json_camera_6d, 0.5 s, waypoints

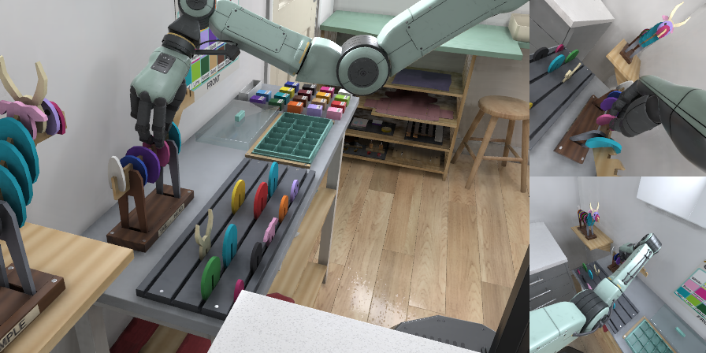R -210 -80 965, -23 83 50, -34 41 -84, 3, tips 19 45 149, 31 66 150, 9 67 150, -13 51 67. Base. Camera 580, 3 -87 -50
{"arm": {"position": [-0.210, -0.080, 0.965], "rotation": [0.910, 0.369, -0.188, -0.342, 0.415, -0.843], "gripper": 0.003, "thumb": [0.019, 0.045, 0.149], "index": [0.031, 0.066, 0.150], "middle": [0.009, 0.067, 0.150], "ring": [-0.013, 0.051, 0.067]}, "base": [0.000, 0.000, 0.000]}

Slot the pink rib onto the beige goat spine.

{"arm": {"position": [-0.210, -0.080, 0.965], "rotation": [0.912, 0.367, -0.181, -0.335, 0.417, -0.845], "gripper": 0.012, "thumb": [0.019, 0.039, 0.149], "index": [0.031, 0.072, 0.151], "middle": [0.009, 0.072, 0.150], "ring": [-0.013, 0.051, 0.069]}, "base": [0.000, 0.000, 0.000]}
